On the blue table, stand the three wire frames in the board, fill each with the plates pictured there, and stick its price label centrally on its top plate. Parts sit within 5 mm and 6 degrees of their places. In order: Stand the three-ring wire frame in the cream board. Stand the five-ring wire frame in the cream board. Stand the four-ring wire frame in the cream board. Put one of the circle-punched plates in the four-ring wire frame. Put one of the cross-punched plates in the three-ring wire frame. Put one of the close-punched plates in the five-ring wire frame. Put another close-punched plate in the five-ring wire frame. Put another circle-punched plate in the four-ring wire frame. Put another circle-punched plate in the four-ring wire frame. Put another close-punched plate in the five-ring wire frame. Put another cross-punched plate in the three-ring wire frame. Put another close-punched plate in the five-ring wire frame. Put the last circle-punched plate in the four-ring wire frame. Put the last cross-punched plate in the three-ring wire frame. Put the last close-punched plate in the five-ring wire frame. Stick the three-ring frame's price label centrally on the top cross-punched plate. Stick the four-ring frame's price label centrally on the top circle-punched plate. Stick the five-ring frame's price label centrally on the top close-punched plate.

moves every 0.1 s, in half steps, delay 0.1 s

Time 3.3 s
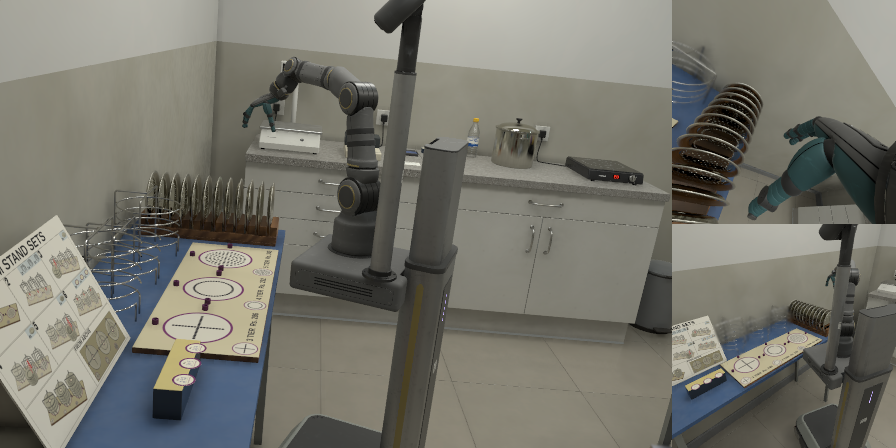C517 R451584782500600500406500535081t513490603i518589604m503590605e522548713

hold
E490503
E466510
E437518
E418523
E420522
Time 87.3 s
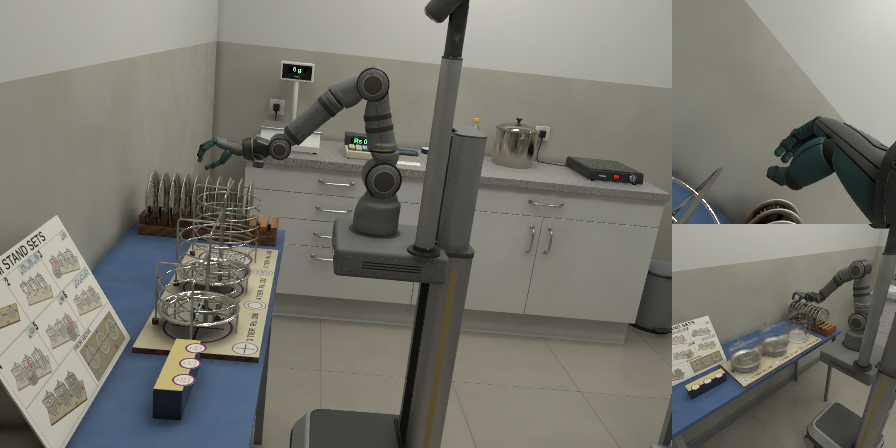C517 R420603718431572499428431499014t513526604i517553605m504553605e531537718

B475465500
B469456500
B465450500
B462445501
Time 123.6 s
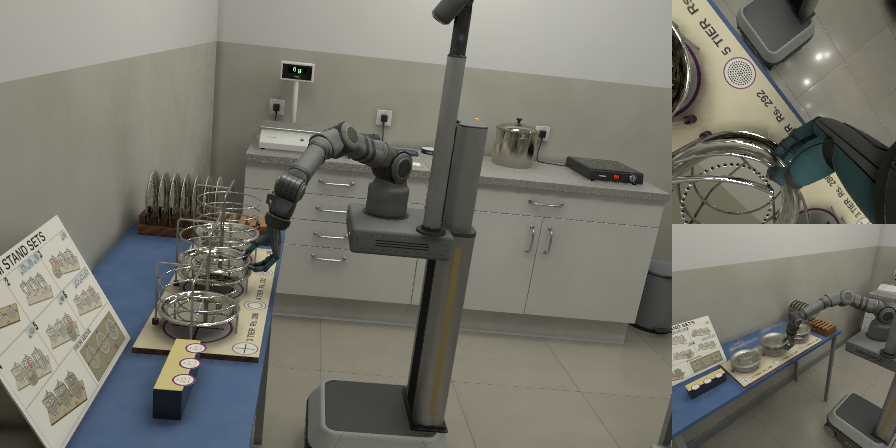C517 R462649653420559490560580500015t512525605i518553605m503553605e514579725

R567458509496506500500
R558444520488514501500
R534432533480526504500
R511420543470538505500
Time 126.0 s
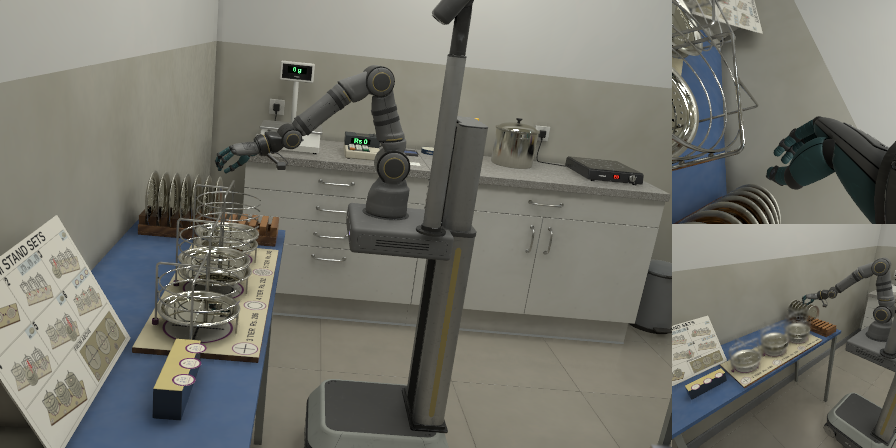C517 R431611739436577508434452442015t512525605i518553605m503553605e537539766

R491542624445548512500
R496540609453542511500
R498538589463534510500
R499534566471526507500
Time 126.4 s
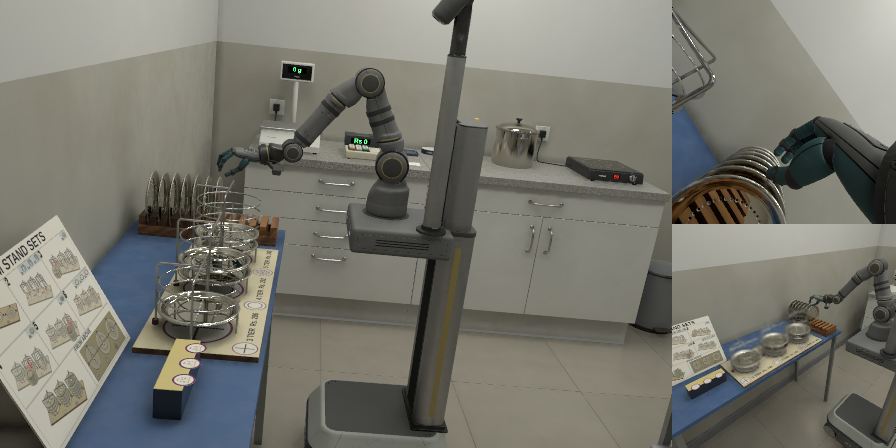C517 R429617759433575501427435481015t512525605i518553605m503553605e531541770

R499526542481516506500
R499514524
R499506510
hold
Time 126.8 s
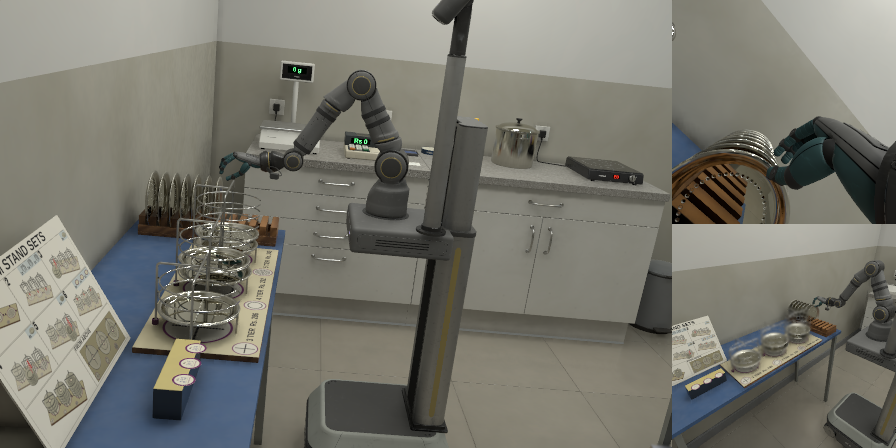C517 R428622768431572499428431499015t512525605i518553605m503553605e526544772

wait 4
R498500500
hold
hold
hold
R488512499
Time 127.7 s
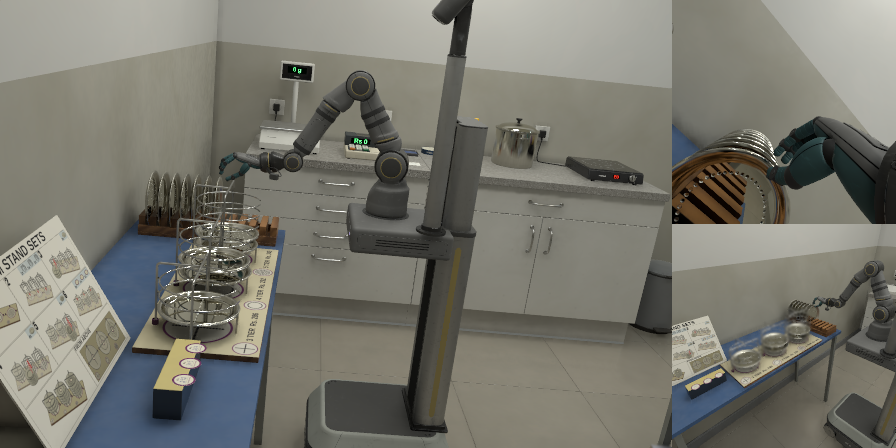C517 R428622768430572499428430499015t512525605i518553605m503553605e526544772

R476524501
R468532499
R472530501t500504500i500497500m500498501
R480520502t500507500i500495500m500496501
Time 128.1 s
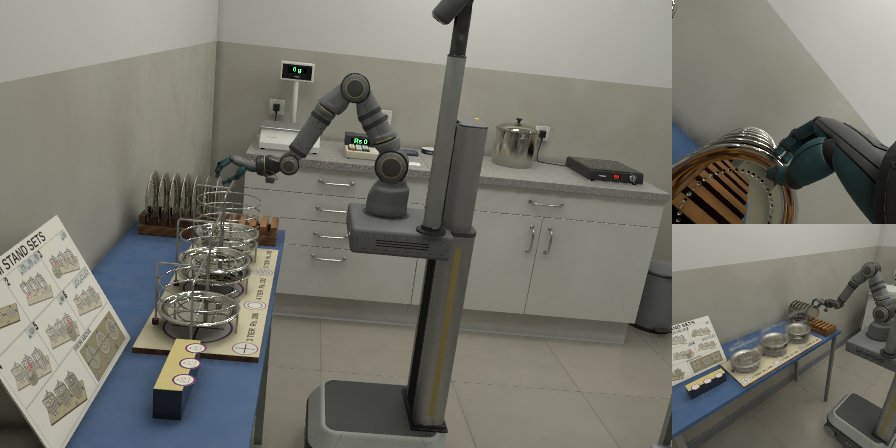C517 R425626768430572499428430499015t512525605i518553605m503553605e522546772

R490510501i500495500m500495500
Rt500506500i500494500m500494500
Rt500506500i500494500m500494500
Ri500494500m500494500
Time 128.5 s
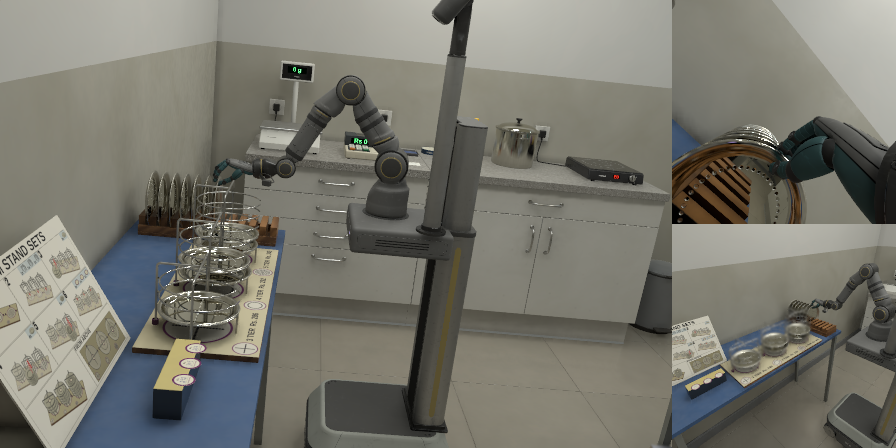C517 R423627768430572499428430499002t512532605i518547606m503547606e519548772

Rt501507497i499495498m501498498
Rt502514494i498491496m501496497
Rt503521491i498488494m501496497
R498496502t503521491i499490494
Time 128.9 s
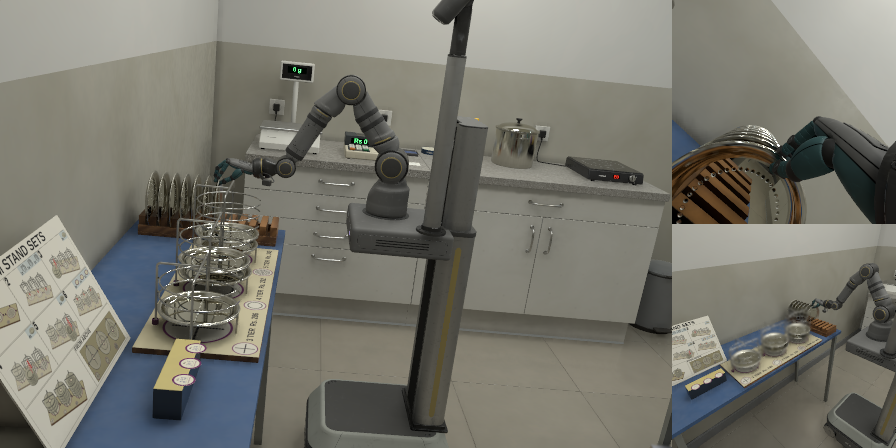C517 R423627768430572499428430499000t512532605i517544606m504544605e519548772

R498486502
R498464502
R500438502500500500500t503519492
R500418500
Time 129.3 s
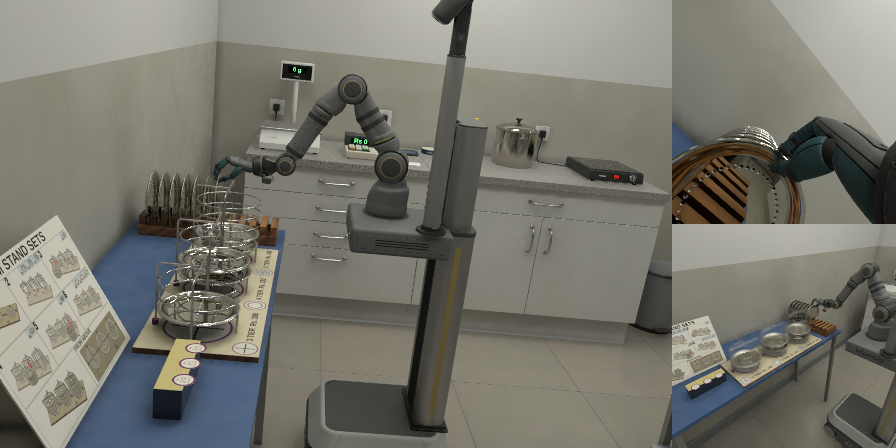C517 R423624768430572499428430499000t512534604i517545605m504545605e521547772

R500408500
R506406495502498496500
R513406489507498491500
R523408475513494487500
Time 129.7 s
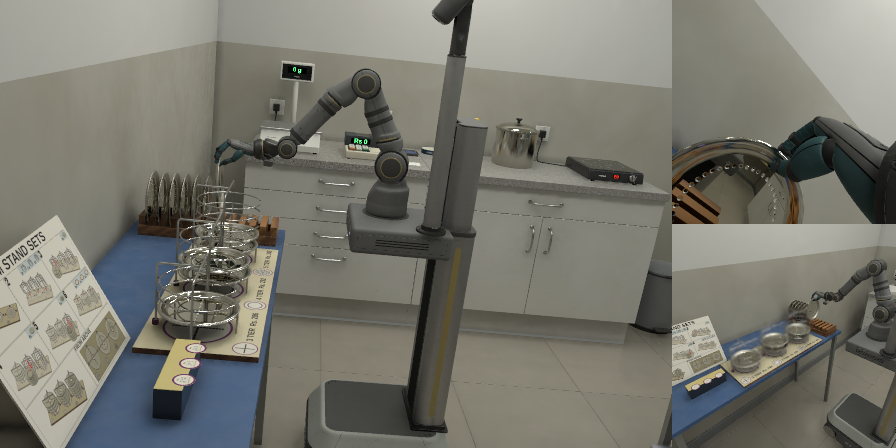C517 R423610768431573499427431498000t512534604i517545605m504545605e530542771

R530410465518490484500
R537416452524486481500
R542420443528482479500
R547426431530478479500
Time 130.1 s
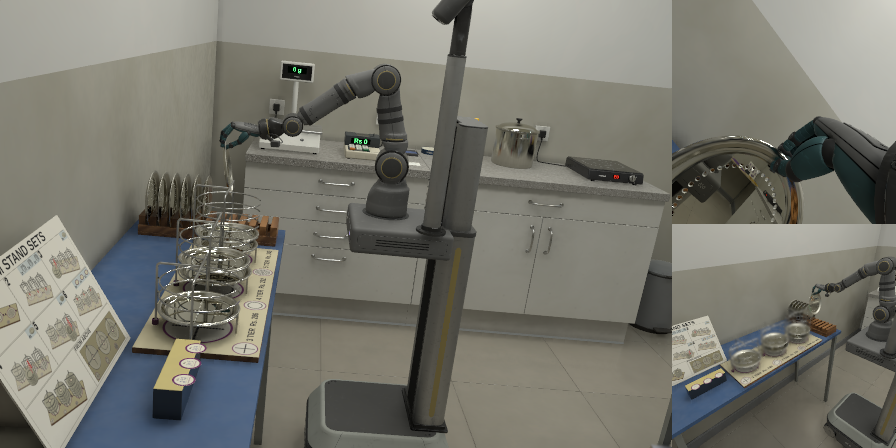C517 R428597762438578504422439488000t513534604i517545605m504545605e544537769

R552434422532474476500
R560444409534468476500
R567454398538464476500
R574466387538458476500
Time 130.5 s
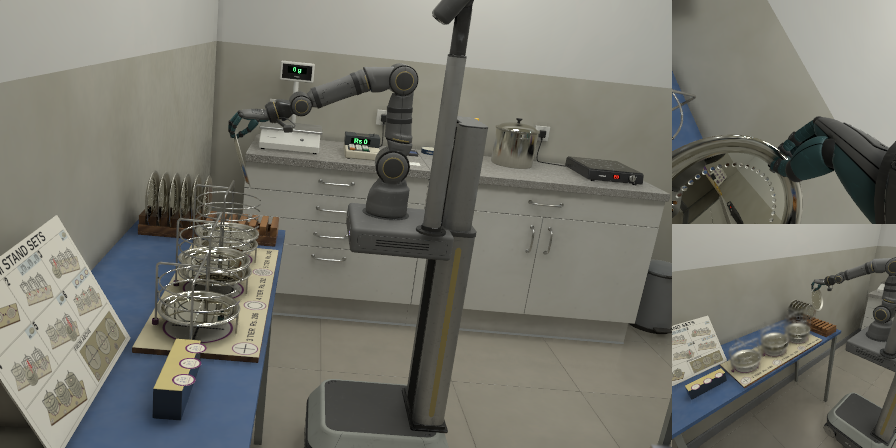C517 R437587749447584510419453466000t513534604i517546605m504545605e556536767

R581480376539452474500
R590494367541444473500
R599504358543436473500t502517493
R609514355544430475500
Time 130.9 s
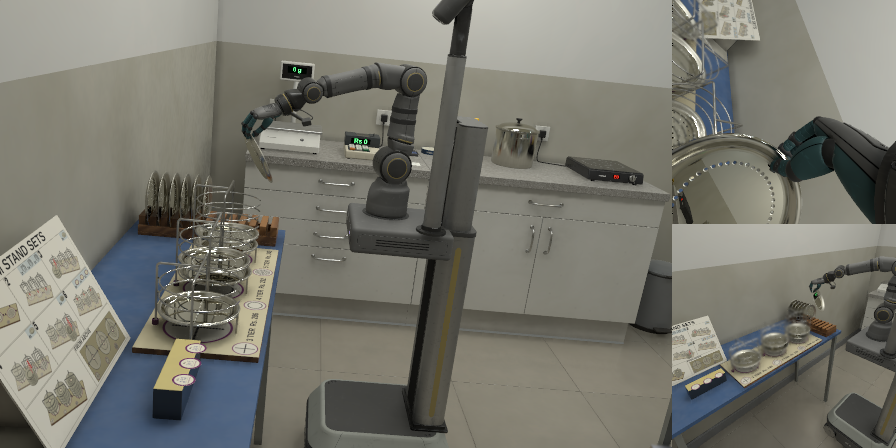C517 R451584730455588517427475437000t513534604i517546605m504545605e562536768

R617522354546424475500
R623530356546420477500
R629538359546416481500
R630544365546412483500
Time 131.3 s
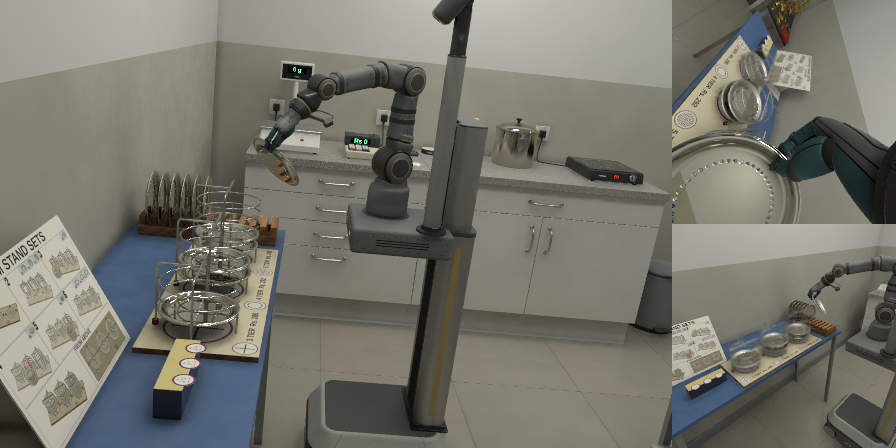C517 R470587707459588522457503410000t513534604i517546605m504545605e561536768

R631552373547410487500
R626558380547408491500
R619566388546406495500
R606574400546406497500
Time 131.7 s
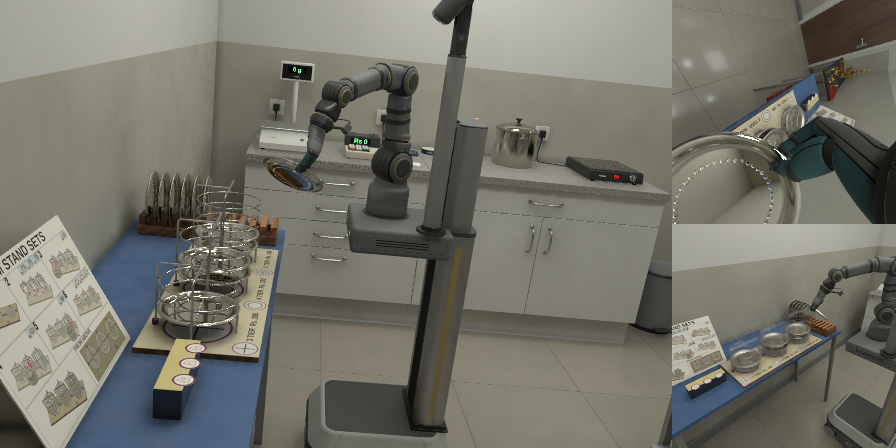C517 R491595686453585524506530405000t513534604i517546605m504545605e555536764

R593580409544408499500
R578586419543412503500
R564588427539416508500t500517493
R551592434538420512500
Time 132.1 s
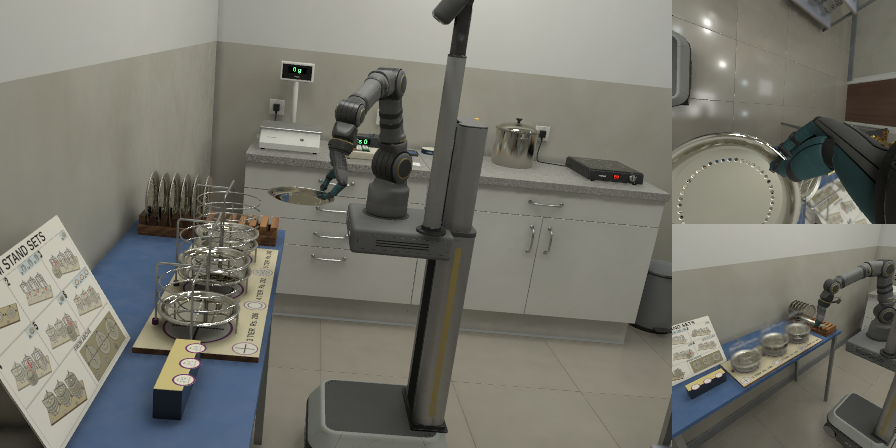C517 R505608671442579518549551429000t513534604i517546605m504545605e546539753

R540592441538424514500e466546413
R531592448536428516500
R519588456534434518500
R510582463532442521500
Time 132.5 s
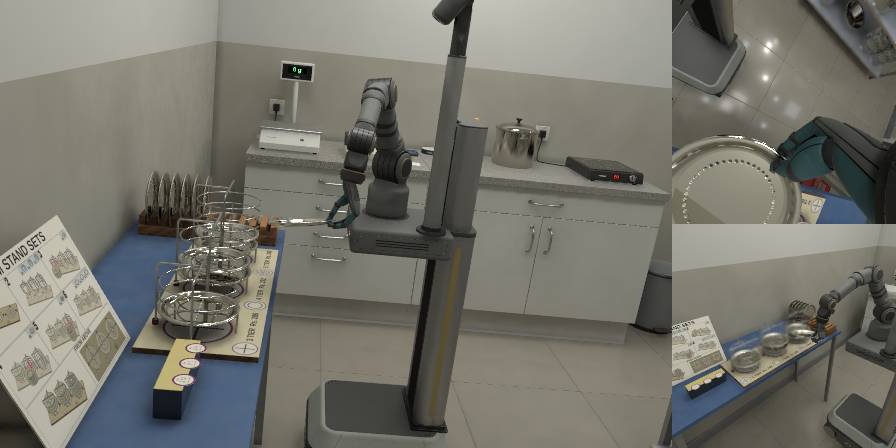C517 R511623661431572506567567467000t512534605i517546605m504545605e539546739

R501574468528450521500
R493562475524460519500
R486546481518470516500
R483530490511480513500
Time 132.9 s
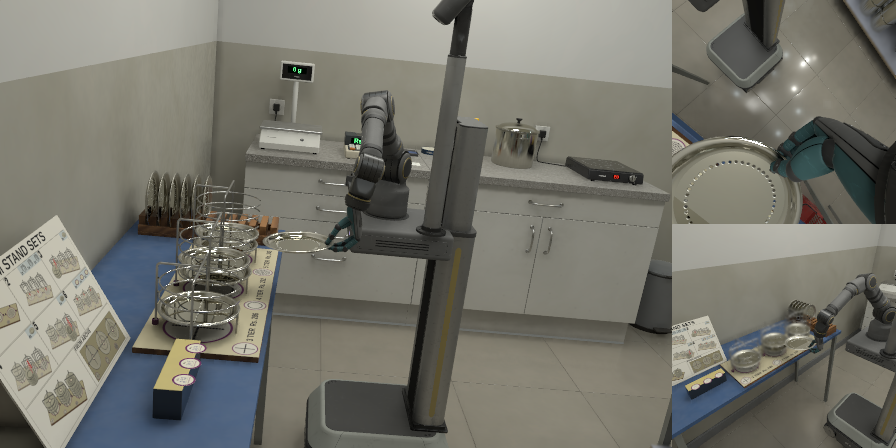C517 R511634655423564497564577497000t512534605i517546605m504545605e537554728

hold
hold
hold
R498498502
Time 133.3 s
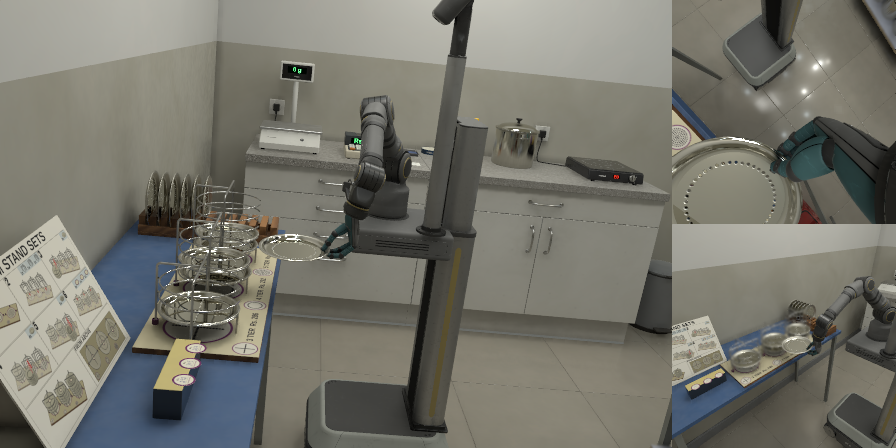C517 R509637654420560494560580504000t512534605i517545605m504545605e537557724

hold
hold
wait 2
R498498504
hold
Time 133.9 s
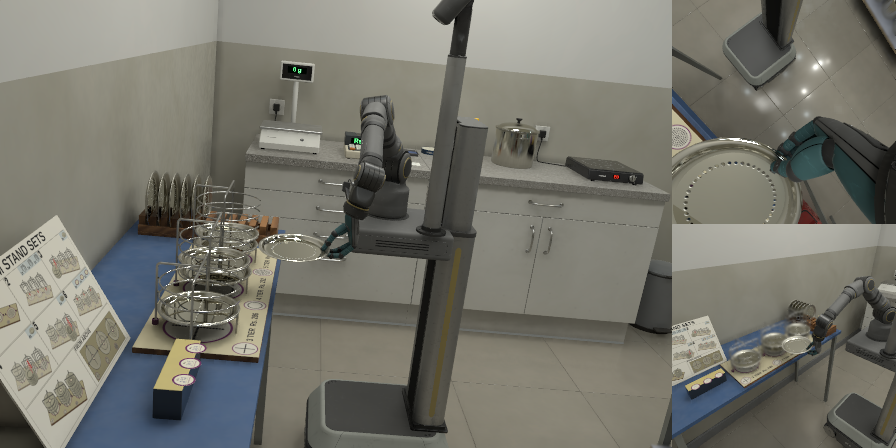C517 R509637654420560494560580504000t512534604i517545605m504546605e537557724

hold
hold
hold
R496500502494498501500
R490502503488498501500
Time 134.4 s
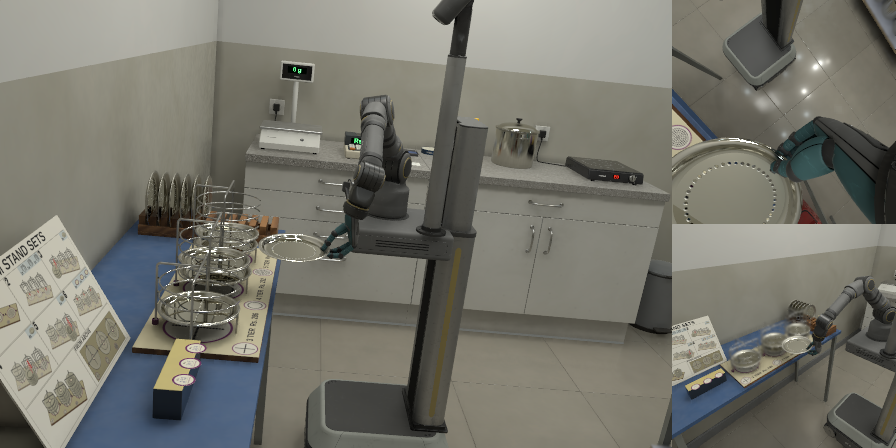C517 R509637654420560494560580504000t512534604i517545605m504546605e537557725

R470502503486498502500
R446500502
R409500500
R379500499t502518492i500490496m500495497
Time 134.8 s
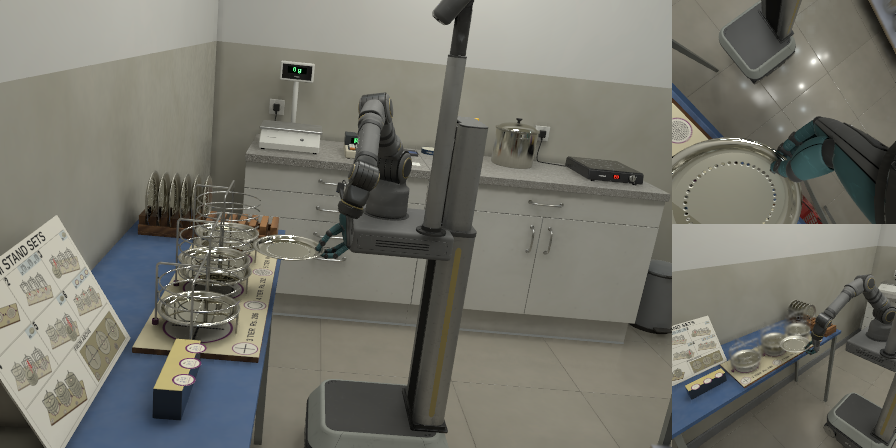C517 R504637654420559490560580500000t512534604i517545605m504546605e536555727

R357500499
R351498500
R357498501
R371498502
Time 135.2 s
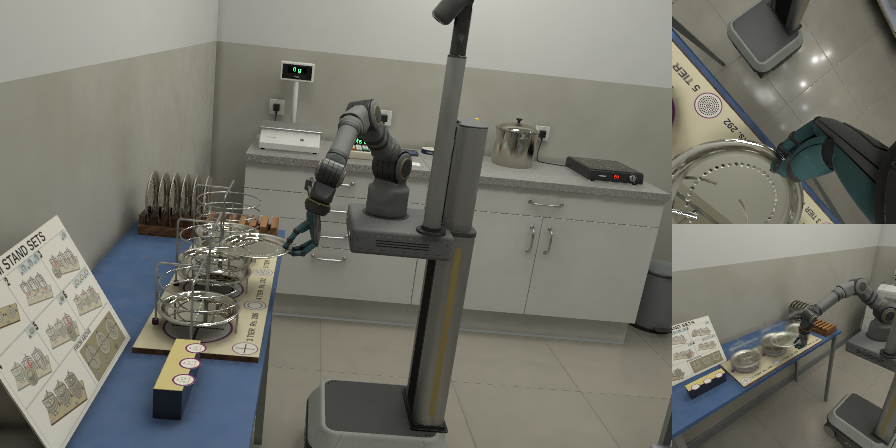C517 R482638654420560490560580500000t512534604i518546605m504546605e528561726

R392500502
R414502501
R436506503
R456512501
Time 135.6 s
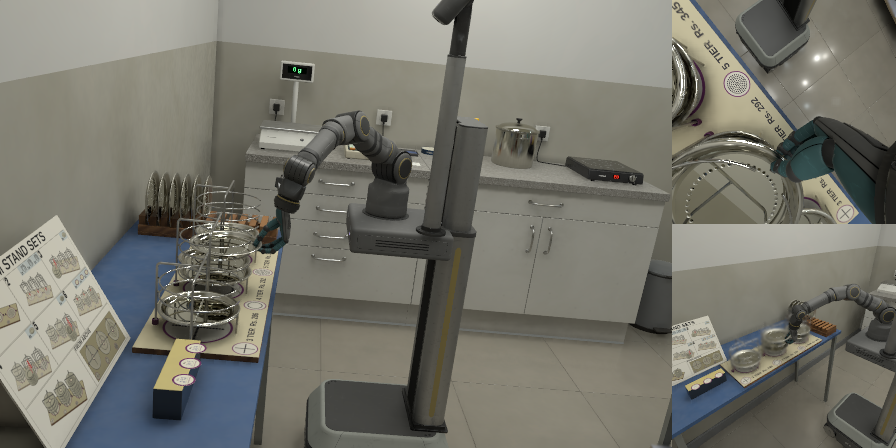C517 R465638653421560490560580500000t512534604i518546605m504546605e520570724

R472516501
R482518502t502514495i499493498m500496499
R490514501t500505498i500498499m500499499
R496510502t500499500i500500499m500501500
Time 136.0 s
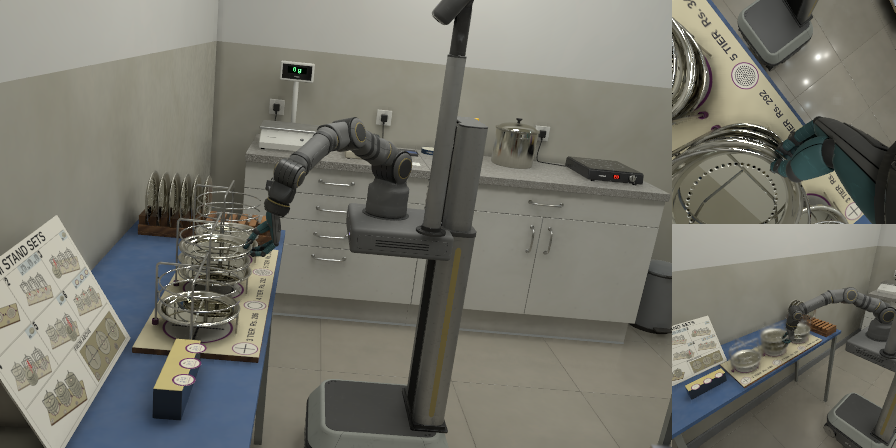C517 R460641653420560490560580500000t512534604i518546605m504546605e518574723

Rt500499500i500501500m500501500
Rt500499500i500502500m500502500
Rt500498500i500502500m500503500
Rt500494500i500505500m500506500
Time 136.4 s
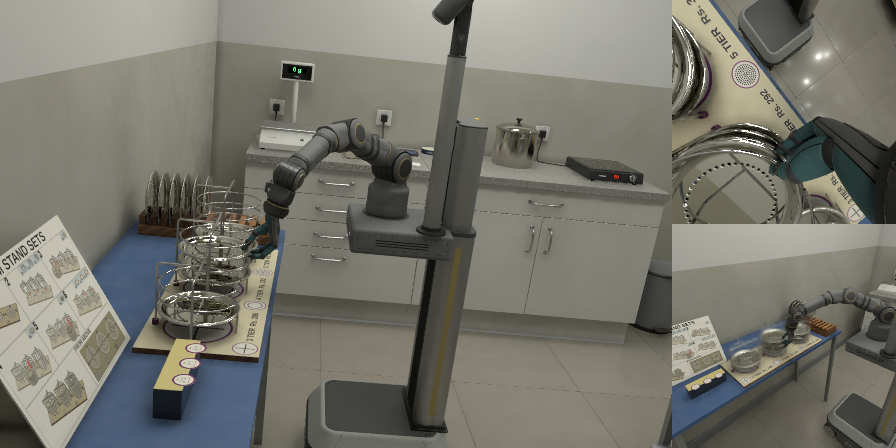C517 R460642653420559490560580500004t512531605i518548605m504548605e518575723

Rm500504500
hold
hold
R508494501i500501500m500501500
R520488502t501500500
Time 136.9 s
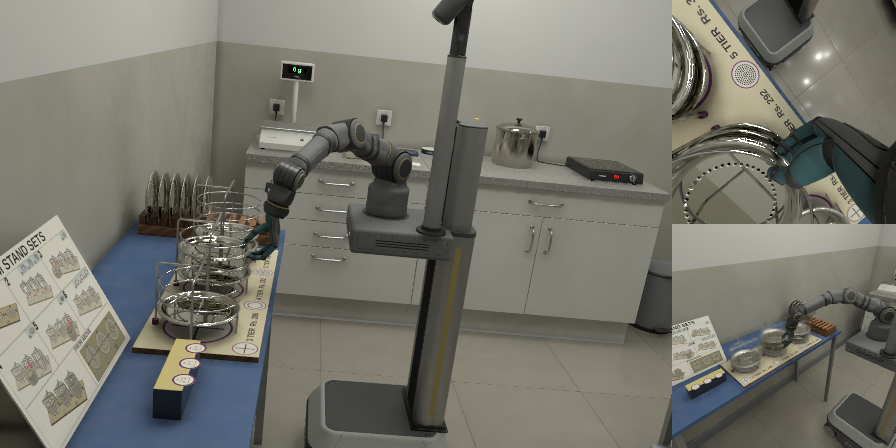C517 R460642653420559490560580500014t512526605i518552605m504552605e518575723

R543478503
R563468503
R570458511496506500500
R560450520488516501500
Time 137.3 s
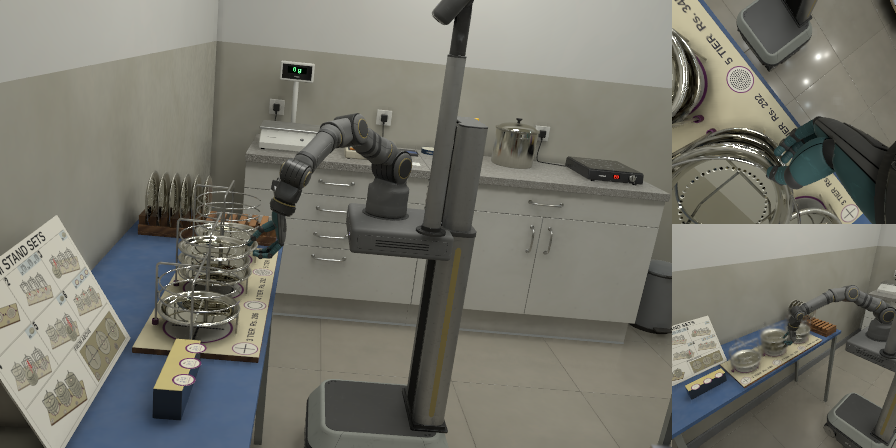C517 R465639653420559490559580499015t513526605i518553605m504553605e520570724

R536442532478530502500
R513436543470542503500
R488432554462554502500
R467430564454562503500
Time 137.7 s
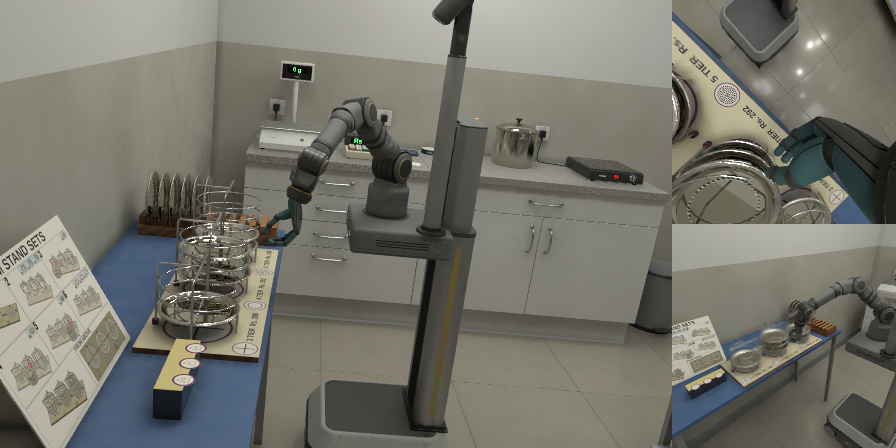C517 R473631657418557494557581484015t513526605i518553605m504553605e525559730

R448428572448568504500
R434426580442572504500
R423428587436574503500
R414432594432576501500
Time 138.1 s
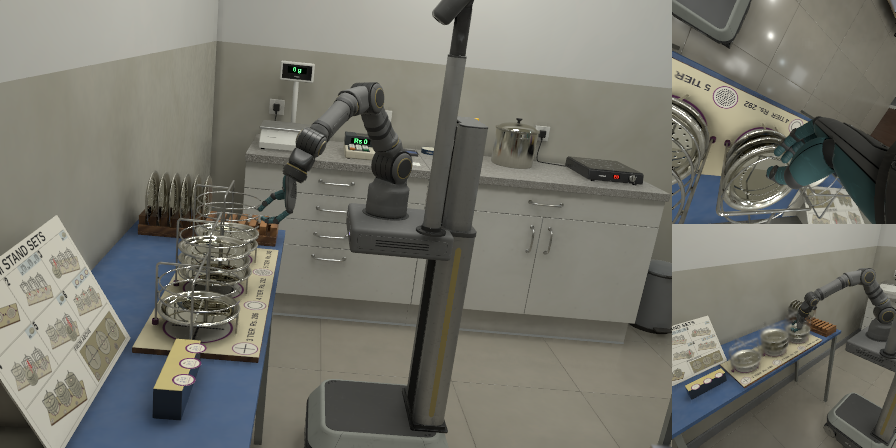C517 R466619668417556509543572445015t513526605i518553605m504553605e530549741

R409440605428576502500
R406446613426576500500
R405458623424576500500
R405468629424576500500
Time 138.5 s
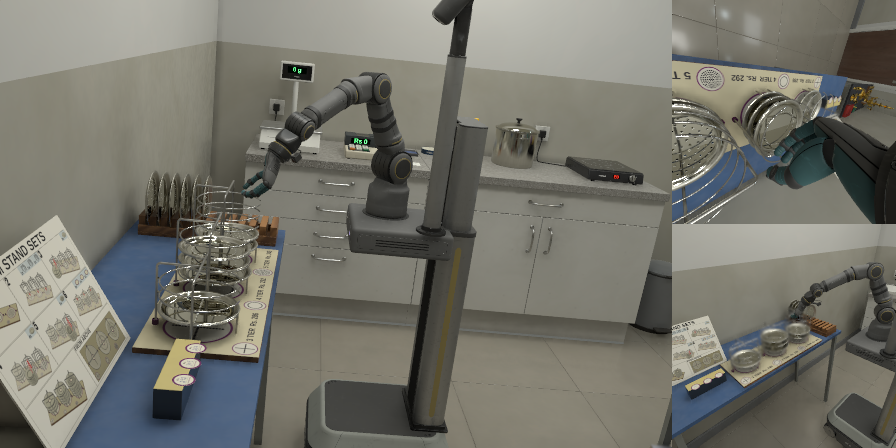C517 R453609684423561520511543410015t513526605i518553605m504553605e535542751

R408480637424574502500
R413488640424572502500
R420498648424572504500
R424506651426570506500
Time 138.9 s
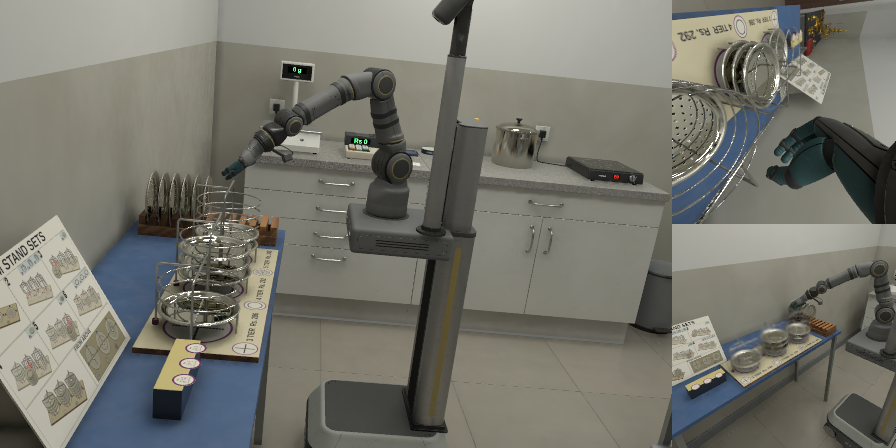C517 R438606705432570522471502404015t513526605i518553605m504553605e537540758

R434516654428568508500
R442526653431564510500
R452534652433560511500
R460538647435556513500
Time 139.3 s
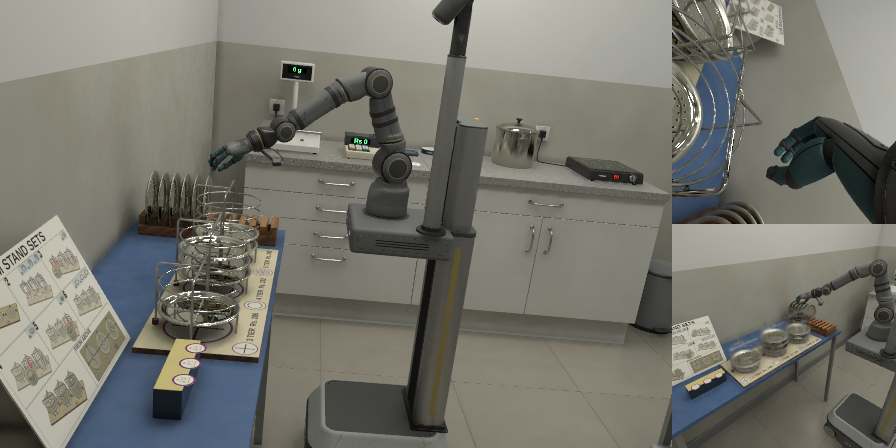C517 R427608728437576516439465429015t513526605i518553605m504553605e535540762

R469542640437552513500
R478542631439546515500
R485542618445540514500
R491540606453534513500
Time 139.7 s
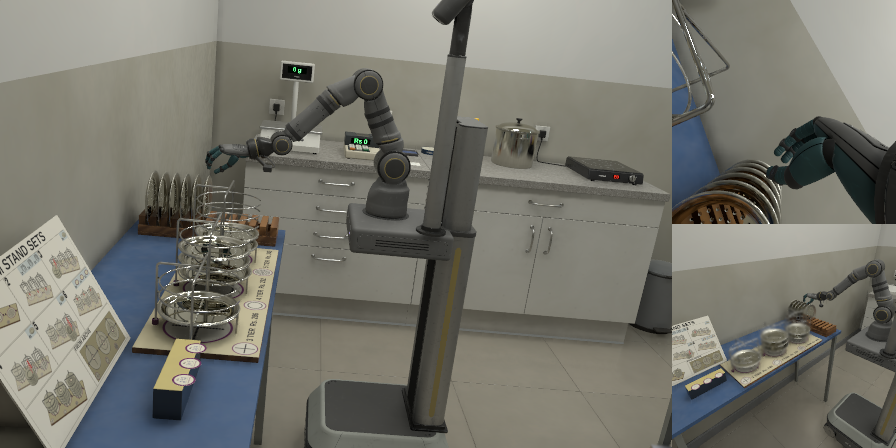C517 R421614751436576508426441467015t513526605i518553605m504553605e529542766

R493536585463526510500
R495534565471520507500
R496526541481512506500
hold
